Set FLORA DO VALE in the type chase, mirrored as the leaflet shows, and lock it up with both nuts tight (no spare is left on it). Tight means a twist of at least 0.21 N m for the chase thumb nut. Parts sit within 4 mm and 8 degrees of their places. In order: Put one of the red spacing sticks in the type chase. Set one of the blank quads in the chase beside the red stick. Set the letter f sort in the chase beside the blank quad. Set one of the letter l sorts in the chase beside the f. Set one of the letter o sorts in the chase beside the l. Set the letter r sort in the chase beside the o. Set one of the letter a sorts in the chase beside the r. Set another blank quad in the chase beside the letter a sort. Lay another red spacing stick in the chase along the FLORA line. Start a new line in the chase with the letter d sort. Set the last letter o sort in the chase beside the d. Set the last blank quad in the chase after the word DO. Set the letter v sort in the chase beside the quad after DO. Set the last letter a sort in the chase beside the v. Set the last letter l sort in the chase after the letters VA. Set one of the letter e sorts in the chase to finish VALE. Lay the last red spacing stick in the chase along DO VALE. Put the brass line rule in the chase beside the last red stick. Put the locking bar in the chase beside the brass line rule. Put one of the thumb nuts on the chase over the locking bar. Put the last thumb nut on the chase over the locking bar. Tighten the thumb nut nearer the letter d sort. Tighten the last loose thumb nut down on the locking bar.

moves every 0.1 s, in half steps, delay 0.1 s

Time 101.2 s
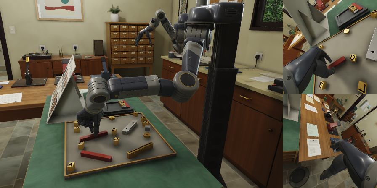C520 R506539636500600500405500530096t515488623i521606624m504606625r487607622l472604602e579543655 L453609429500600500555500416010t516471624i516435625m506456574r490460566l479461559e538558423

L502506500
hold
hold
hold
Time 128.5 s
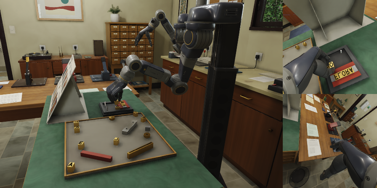C520 R506539636500600500405500530096t515488623i521606624m504606625r487607622l472604602e579543655 L467601501507593535593481531008t515470624i515439626m506455562r490457556l478458551e553582516

hold
L498510498
L498518498502500502500
L500518498
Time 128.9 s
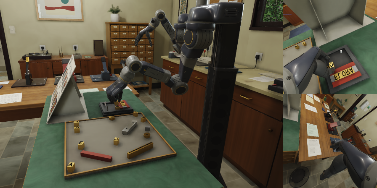C520 R506539636500600500405500530096t515488623i521606624m504606625r487607622l472604602e579543655 L467602501507593536593481531008t515470624i515439626m506455562r490457556l478458551e553582516

L500516498
L501508494
L504504493
L505510495
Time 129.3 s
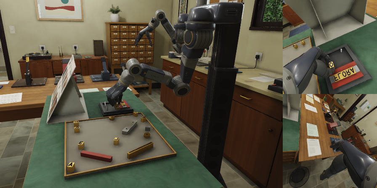C520 R506539636500600500405500530096t515488623i521606624m504606625r487607622l472604602e579543655 L467605500506593536593482531008t515470624i515439626m506455562r490457556l478458551e555583514

L505516497
L503512497
L502506498
hold
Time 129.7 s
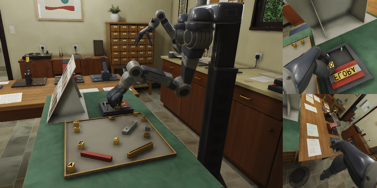C520 R506539636500600500405500530096t515488623i521606624m504606625r487607622l472604602e579543655 L467607500506593536593482531008t515470624i515439626m506455562r490457556l478458551e557584512

hold
L501504496t500493498i501508498
Lt499500500i500501500
Lt500501500i500499500
L502502498t500503500i500497500
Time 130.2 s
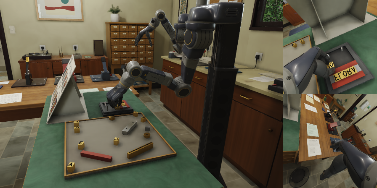C520 R506539636500600500405500530096t515488623i521606624m504606625r487607622l472604602e578543655 L467607500506593536593482531009t516471624i515438626m506455562r490457556l478458551e557584512

Lt499504500i500497499
L502500500t499507500i500493499m500500502r500501502l500501501
L502490500t499508500i500494499m500503504r501504504l501502505
L502478498t499506500i500497500m500500505r500501505l501501504
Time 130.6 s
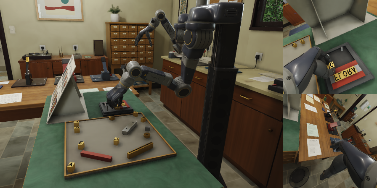C520 R506539636500600500405500530096t515488623i521606624m504606625r487607622l472604602e578543655 L467607500506593536593482531012t516473624i515435626m506455562r490457556l478458551e557584512

L506458493498502500500t499500500m500500506r500501503l501502504
L512446484496504501500t500497500m500500506r500499505l500501504
L532460460493510503500m500500506l500501504
L554480432487516503500m500501504e509518467
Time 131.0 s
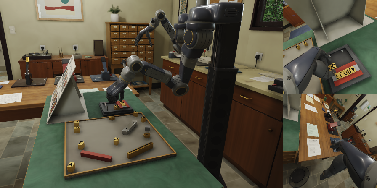C520 R506539636500600500405500530096t515488623i521606624m504606625r487607622l472604602e579543655 L468601499506593535593482531020t515479624i515430625m506456569r490459561l478461555e553583514

L570492407483520504500m500500502r500500502l501500502e527528445
L580498399482524506500m500500501e544532424
L580500399482524506500r500501501e547524427
L575498404482524506500r500501501e525508473
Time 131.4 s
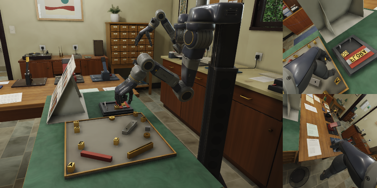C520 R506539636500600500405500530096t515488623i521606624m504606625r487607622l472604602e578543655 L480597483507597524597488520017t515476624i515430626m506457573r490459565l479461559e559588502

L577500405482522506500e502498509
L580504399482522508500
L574516408482520508500
L562532424486516507500
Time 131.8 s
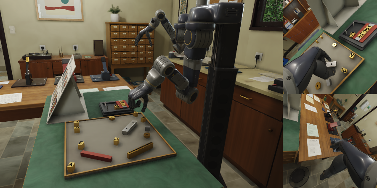C520 R506539636500600500405500530096t515488623i521606624m504606625r487607622l472604602e578543655 L497597461504599509600495504017t515476624i515430626m506457574r490460566l479461560e561589500

L540536450491510504500
L517528477496506501500
L506516493
hold
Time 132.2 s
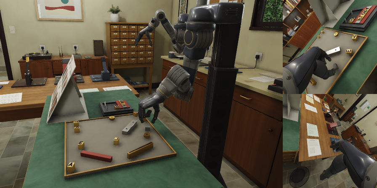C520 R506539636500600500405500530096t515488623i521606624m504606625r487607622l472604602e578543655 L508603446499600500600501494017t515476624i515430626m506457574r490460566l479461560e558588503

L502502498
hold
hold
L500504500
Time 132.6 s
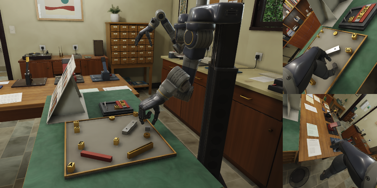C520 R506539636500600500405500530096t515488623i521606624m504606625r487607622l472604602e578543655 L508604446500600500600500493017t515476624i515430626m506457574r490460566l479461560e558588503

L502510500
L502518500500498498500
L502526498e482488525
L502522498e480488524
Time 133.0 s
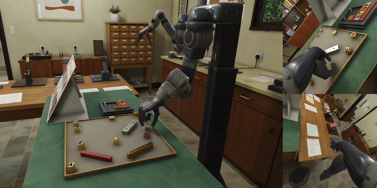C520 R506539636500600500405500530096t515488623i521606624m504606625r487607622l472604602e578543655 L508607446501600500600499494017t515476624i515430626m506457574r490460566l479461560e557587505

L502512498e489494514
Le497500505
hold
hold
L500500498t500496500i500505500
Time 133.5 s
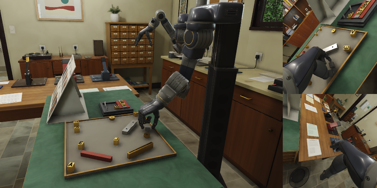C520 R506539636500600500405500530096t515488623i521606624m504606625r487607622l472604602e578543655 L508610446501600500600499494017t515476624i515430626m506457574r490460566l479461560e554586508

hold
Li500505500
Lt499497500i500506500
Lt499497500i500505500
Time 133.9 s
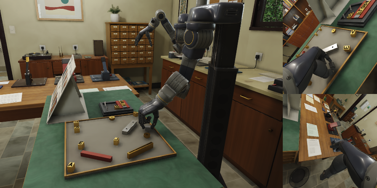C520 R506539636500600500405500530096t515488623i521606624m504606625r487607622l472604602e578543655 L508610446501600500600499494011t515473624i515435626m506457574r490460566l479461560e554586508

Lt500497500i501506500
Li501505498
Lt501492498i501510497m500500498r500500498l500500498
Lt502486496i502514495m500500497r500500497
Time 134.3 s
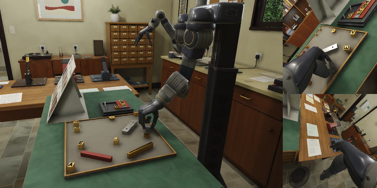C520 R506539636500600500405500530096t515488623i521606624m504606625r487607622l472604602e578543655 L508610446501600500600499494009t515472625i516438626m506457574r490460566l479461560e554586508

Lt502485496l501500497
L502498498t501485495i502514495m500500497r500500497
L502490498t501485496m500500497r500500497l501499497
L500474498m500500497
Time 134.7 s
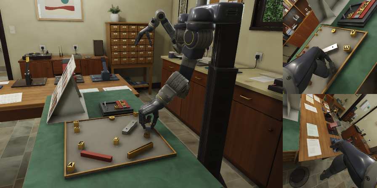C520 R506539636500600500405500530096t515488623i521606624m504606625r487607622l472604602e578543655 L508610446501600500600499494008t515471624i515439625m506456570r490460562l479461557e554586508

L500454498m500500497r500500497l500500498
L497444505500498500500m500500497l500500498
L485452521501494496500m500500497r500499497l500500498
L468470544500492492500e520504492
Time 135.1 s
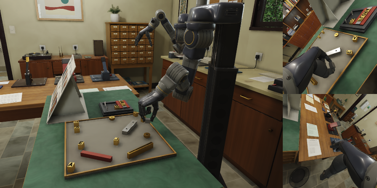C520 R506539636500600500405500530096t515488623i521606624m504606625r487607622l472604602e578543655 L507600447501600500600499495008t515471624i515439625m507456567r490460559l479460554e556588502

L444486574501486488500m500500497l500499498e522498513
L432496591502482484500e520500502
L435500588502484484500m500499498r499499499e502500502
L441500579501486486500e466484544
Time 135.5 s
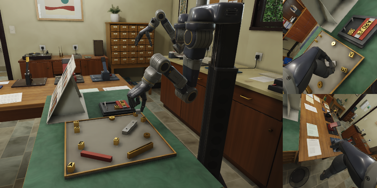C520 R506539636500600500405500530096t515488623i521606624m504606625r487607622l472604602e578543655 L495597464512599501599488506008t515471624i515439625m507456563r490459557l479459552e561589501

L439500579503484486500e446468574
L428498592504482484500r500499499l500499499e444458578
L421500603502480484500e445452572
L421506603502480482500e449450564
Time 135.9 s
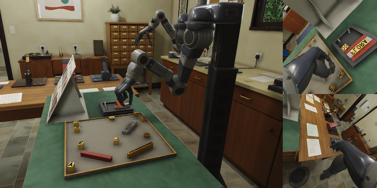C520 R506539636500600500405500530096t515488623i521606624m504606625r487607622l472604602e578543655 L483597481523597505596477516008t515471624i515439625m507455563r490458557l478459551e551582514

L428514592504482484500e454452549
L445520572503486488500
L465520547502492492500
L485510521502496498500
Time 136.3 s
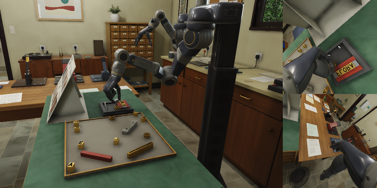C520 R506539636500600500405500530096t515488623i521606624m504606625r487607622l472604602e579543655 L466601503534593510589464529008t515471624i515439625m507455563r490458556l478458551e541572525

L497502503502498500500
L502500498
hold
hold
L501508496502502500500
